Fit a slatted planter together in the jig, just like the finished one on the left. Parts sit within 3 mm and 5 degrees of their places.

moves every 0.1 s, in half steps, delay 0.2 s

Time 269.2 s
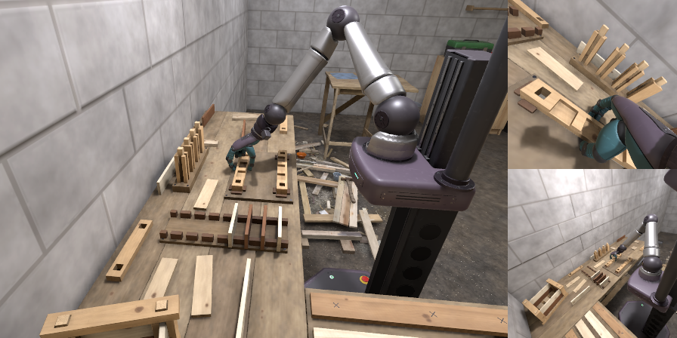C531 R492646498500600497400501505043t515518625i524576625m507576625r490542560l478540554e570523513

R502474500r500500502
R497452494t500496500i500504500m499504500r500500502
R475438465502502500500
R448440428502504502500
R421452394502506502500r500501501
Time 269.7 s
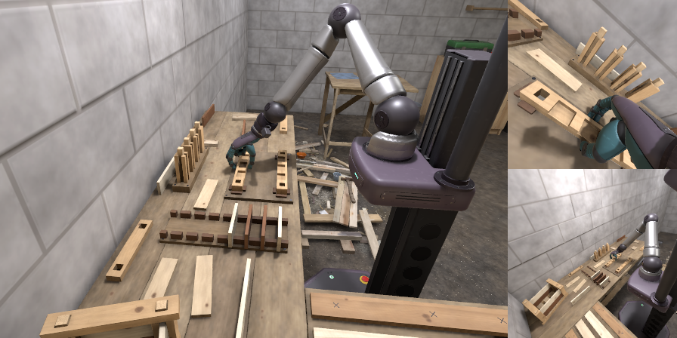C531 R492643498500600497400500505045t515517625i524577625m507577625r490540565l479539559e571520511

R404466376502508502500
R399480368504508501500e395480365
R399492368505508503500e399494366
R413510383505508503500e411514393
R431530404
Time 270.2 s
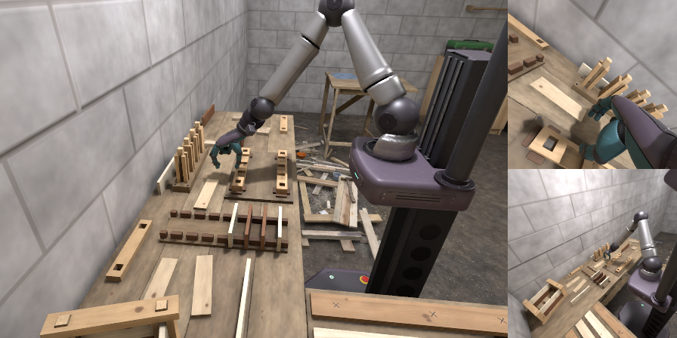C531 R480635482500600498400500508051t515514624i524580625m506580625r490540566l479539559e556511490

R455542437
R475546465
R490534487
hold
hold
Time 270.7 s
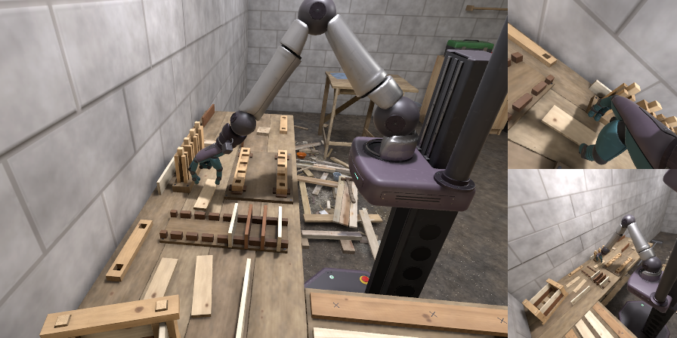C531 R464640462499600500401499512051t515514624i524580625m506580625r490540566l479539559e542516476

hold
hold
hold
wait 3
R502518502
R502534502
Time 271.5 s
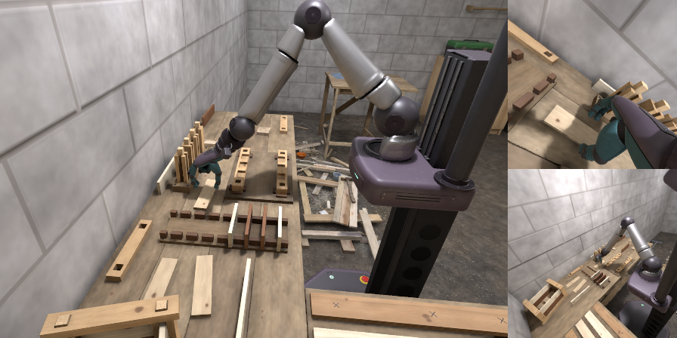C531 R464642462498600500401498513051t515514624i524580625m506580625r490540566l479539559e540518478

R502544502500502500500
R500538500t500505500i500495500m500496500
R502526500
R502516500t500505500i500495500m500496500
Rt500504500i500495501m500496501
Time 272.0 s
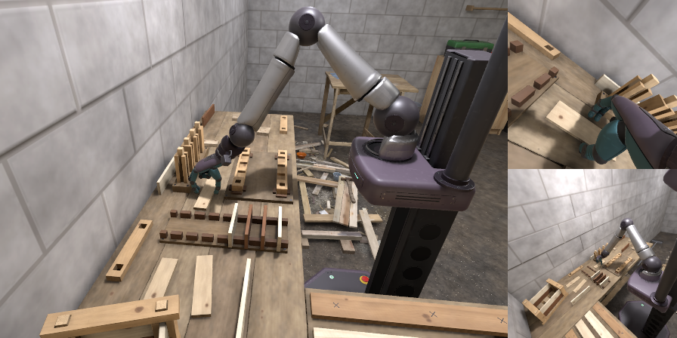C531 R464649462499600500401499513047t515516625i524577625m506579625r490540566l479539559e537523481

Rt500504500i500496501m500496501
Ri500495500m500496500
Rt500500499i499500500m500494500
Rt500503499i499496499m500498499
Rt500509499i499494499m500497499r500500498l500500499
Rt501515498i499491498m500496498r500500497l500500497
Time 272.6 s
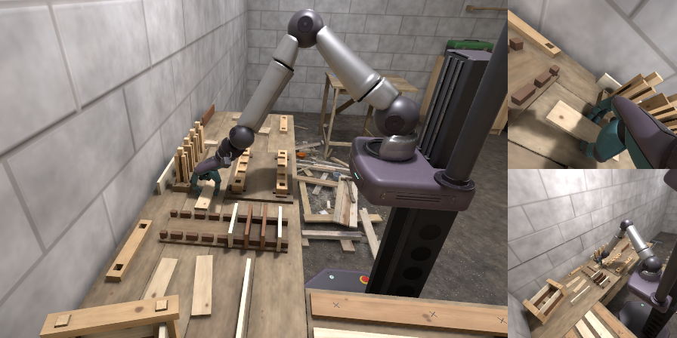C531 R464650462499600500401499513039t515518625i524572626m506573626r490540566l479539559e537525482

Rt501517497m500494498
R502498500i499492498r500500497l501501497
R502478502r500500497l501501498
R507450507500504502500l501501498
R521418521500518502500r500500497l500500498e547428461
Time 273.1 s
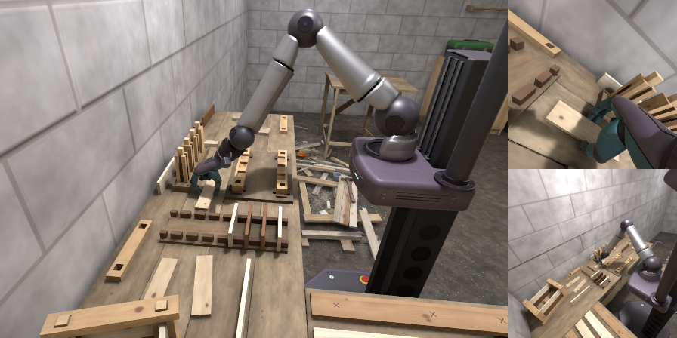C531 R464650462499600500401499513037t515519624i524571626m506571625r490540563l479539557e536525482

R542402541500534500500
R560416558500552500500r500500497l500500498
R572442573500564500500
R580472582500572500500
R585490587500576498500i500491498r499501499l500501499
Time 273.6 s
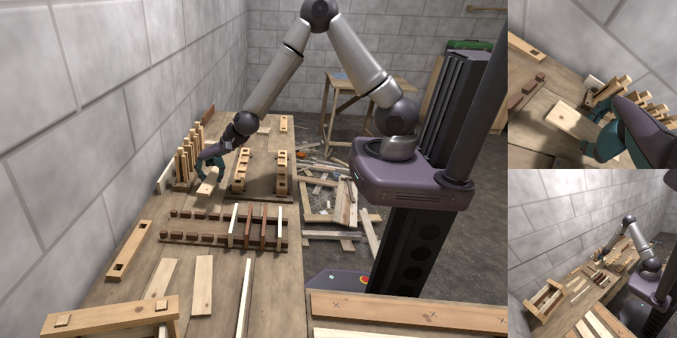C531 R469637467498600500404498527037t515519624i523571625m506572625r491540559l479540553e545512475

R586498587500576498500
R586500587500576498500
R586502587500576498500r500501499l500501499
R585502587500576500500
R585502587500576500500e510498517
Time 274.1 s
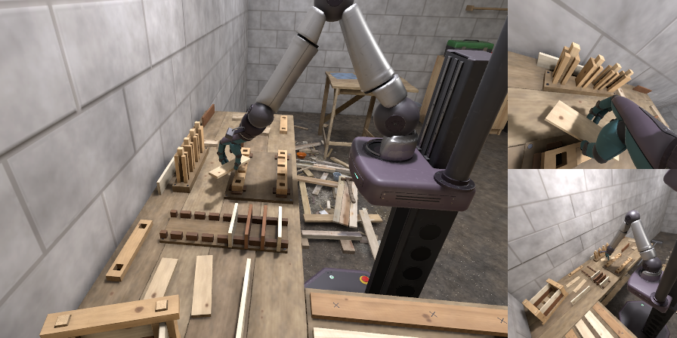C531 R483633481499600500425499566037t515519624i524571625m506572625r490541557l478541552e552506472

R584502585502576500500r500502499
R584502583502574498500
R582502582500572498500
R574504573500564498500
R563508564500556500500
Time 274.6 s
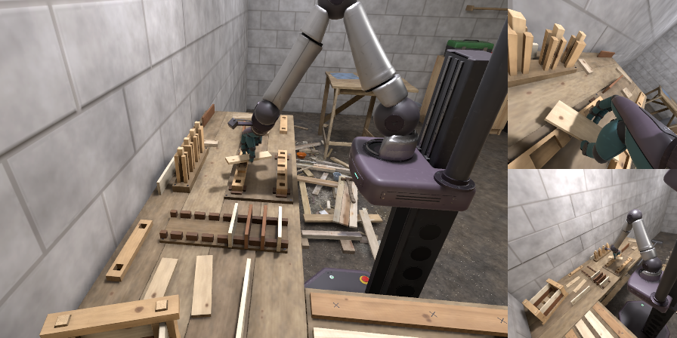C531 R500634500499600501472499596037t515519624i525571625m506572625r490543556l478542551e554505474

R547516546502540500500
R530522530502528500500
R516518516
R509512507
hold
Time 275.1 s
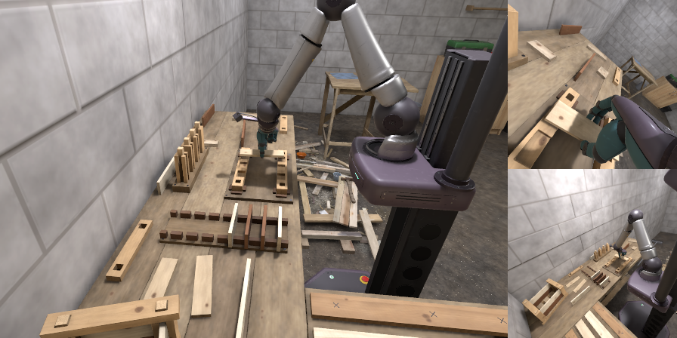C531 R512636512500600501507499600037t515519624i525571625m506572625r490543556l478542551e554507478

hold
Rt503516497
hold
hold
hold
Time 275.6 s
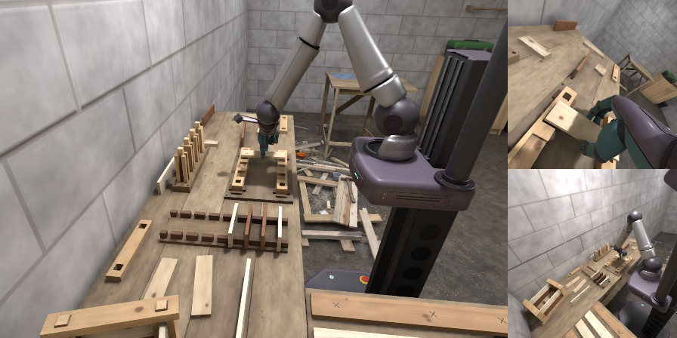C531 R513638513500600502510498599037t515519624i525571625m506572625r490543556l478542551e552508479

R502500500498500500500
R504506499498502500500
R504510499498504500500
R504512499
R502512500
R502512500
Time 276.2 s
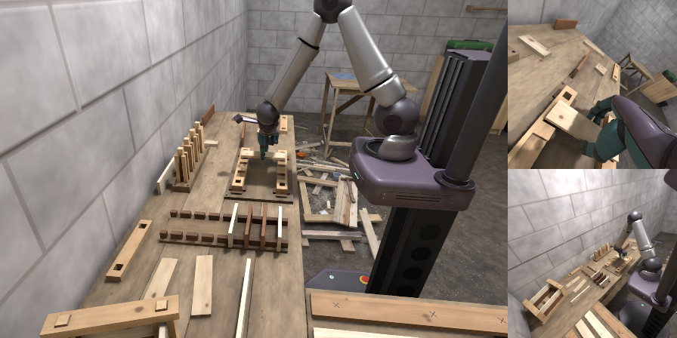C531 R513638512500600501511499599037t516519624i525571625m506572625r490543556l478542551e552508479

R502512500
R502512500
R502512500
R500512500
R500510500
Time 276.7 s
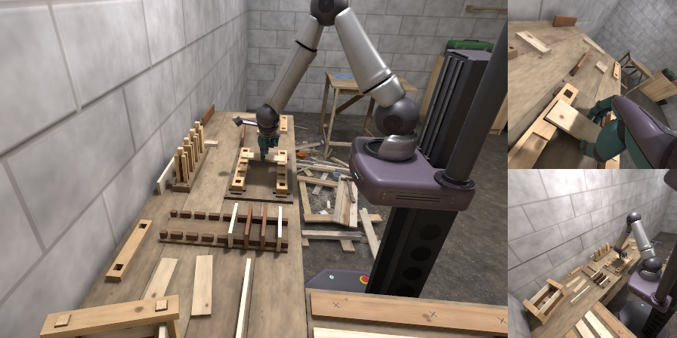C531 R513641512500600501512499599037t516519624i525571625m506572625r490543556l478542551e550510480

hold
R502504500
hold
hold
R502502500t501513498i499493499m500496499
R502500500t500506500i499497500m500498500
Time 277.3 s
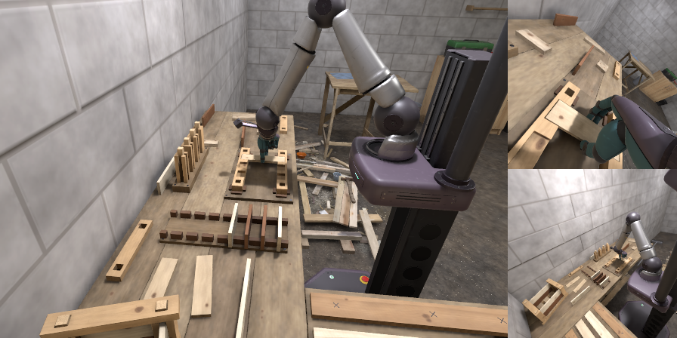C531 R513643512500600501512499599038t515518624i524571626m506572625r490543556l478542551e549511480

Rt500499500i500501500m500501500
R502498500t500497500i500503500m500503500
Rt500496500i500505500m500505500
Ri500504500
Rt500499500i500505500m500503500r500498502l500499502
Rr500499504l500499503
Rm500501500r500498507l501498506
Ri499500500l500499503
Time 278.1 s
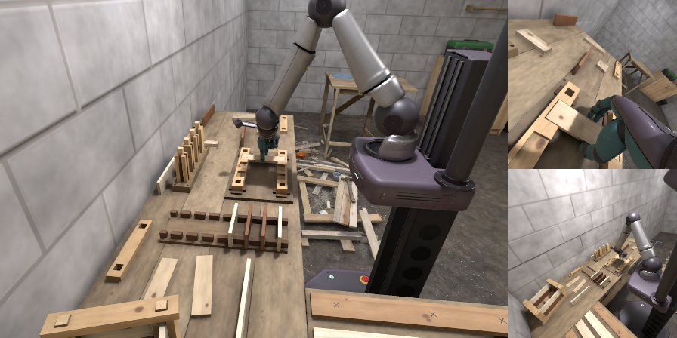C531 R513642512500600501512499599048t515515624i524577626m506577625r490542557l478542552e549511480

R502496500t500498500i499502500m500503500r500500504l501498503
R502476498r500500502l501499503
R499454492498496502500t500499500r500500502l501499503
R485436462498488502500
R470434427500476500500r500499501l500500501
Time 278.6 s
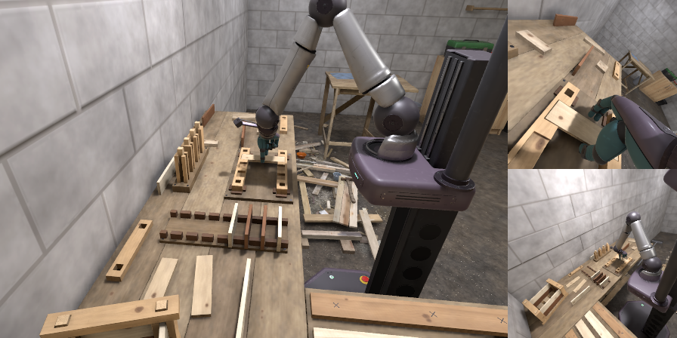C531 R513642512500600501512499599051t515514624i524580626m506580625r490541564l479539557e550511480

R453450389500466500500r500499501
R442470367500458500500
R438486355500454500500
R437496351500452500500
R437500347500450500500
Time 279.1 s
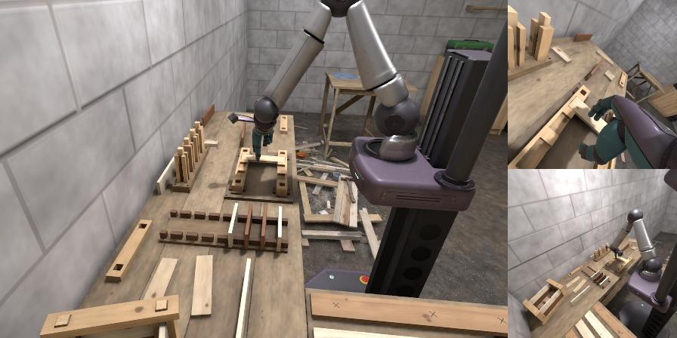C531 R505631496499600500494500600052t515513624i523580626m506580625r490540566l479539559e555504473

R435502347500450500500
R435500347500452500500
R435500349498452502500
R435500349498452502500
R435500349498452502500
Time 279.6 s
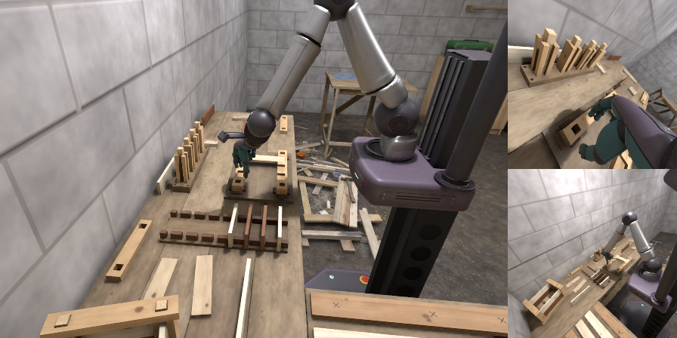C531 R493631469500600501464499593052t515513624i523580626m506580625r490540566l479539559e549506464

R435502349500452500500
R435502349500452500500
R435502349500452500500
R435500349500452502500
R435500349500450502500
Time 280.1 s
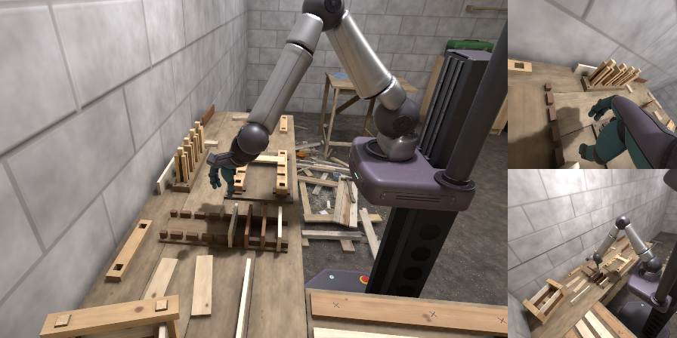C531 R479632436500600501434499575052t515513624i523580626m506580625r490540566l479539559e542511455

R435500349498450502500
R437500349498450500500
R435500351498452502500
R435500351500452502500
R435502351500452502500
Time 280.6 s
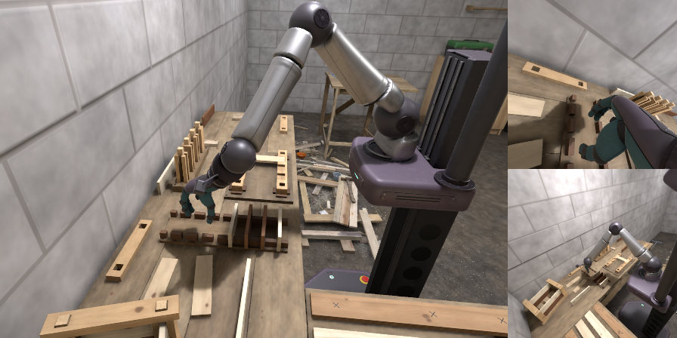C531 R466632406499600500413499549052t515513624i523580626m506580625r490540566l479539559e534519446

R438506353500454502500
R441514363500456502500
R450530384498462502500
R462544410498470502500
R476550443498480500500
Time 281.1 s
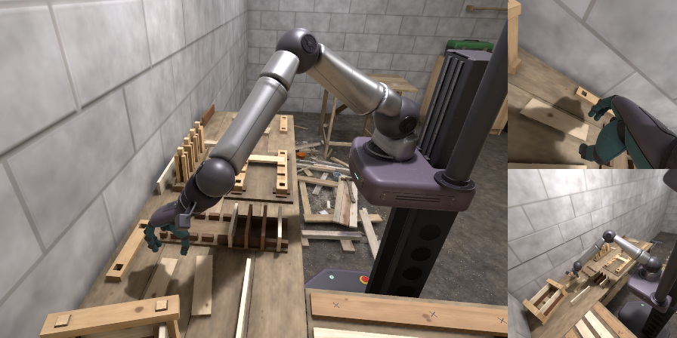C531 R453633378499600501402499520052t515513624i523580626m506580625r490540566l479539559e526532436

R488546469
R494532489
hold
hold
hold
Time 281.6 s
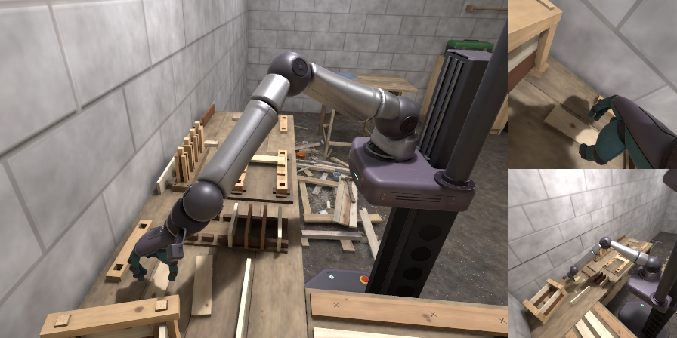C531 R449642368499600500400499509052t515513624i523580626m506580625r490540566l479539559e522543429

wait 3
R503498504
hold
R503496504
hold
hold
R502516502500500502500
R502532502
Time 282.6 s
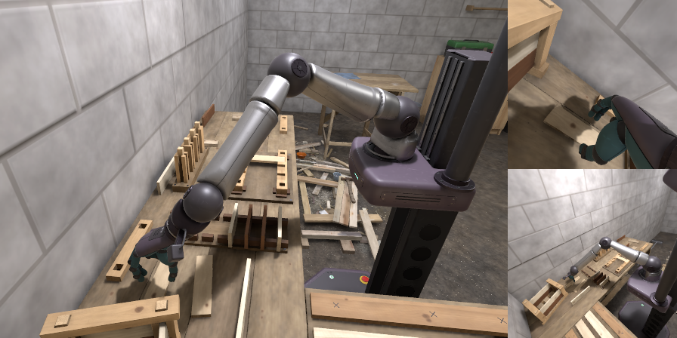C531 R448642368499600500400499509052t515513624i523580626m506580625r490540566l479539559e522544429

R502542502
R502538502500500502500t500505500i500495500m500495500
R502526502
Rt500505500i500495500m500495500
Rt500504500i500494500m500495500
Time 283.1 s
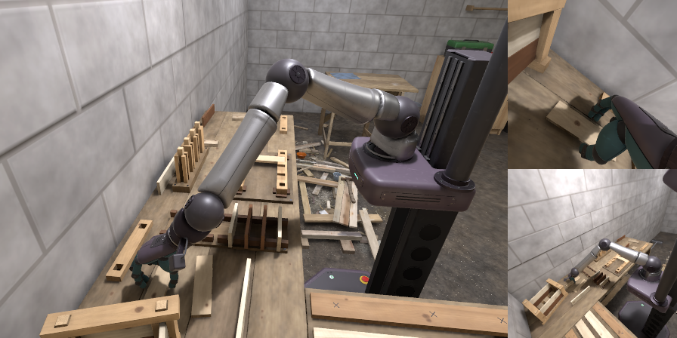C531 R448648368498600500400498509047t515516624i523578626m506578625r490540566l479539559e521547428

Rt500504500i500494500m500496500
Rt500504500i500494500m500495500
Rt500501500i500498500m499500500
Rt501507499i500496499m500498499r500500499l500500499
Rt501513497i499494498m500496498r500500497l500500497
Rt501516497i499493498m500494498l501500497
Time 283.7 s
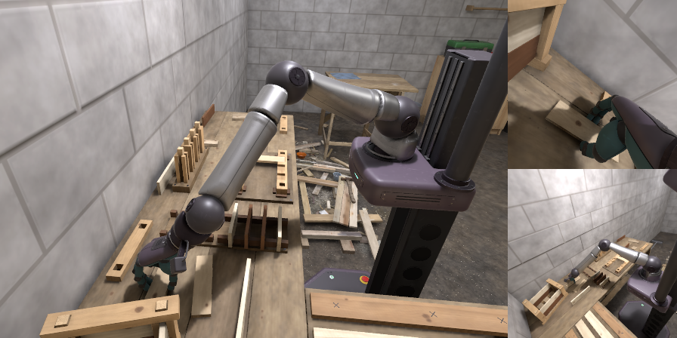C531 R448650368498600500400498509039t515518625i524572626m506573625r490540566l479539559e521548427

Rr500500497
R501496504i499492499m500494499r500500497l501501498
R503476504l501500498
R503450508r500500497l500500498
R511414521500496500500t501515497r500500497l500500498
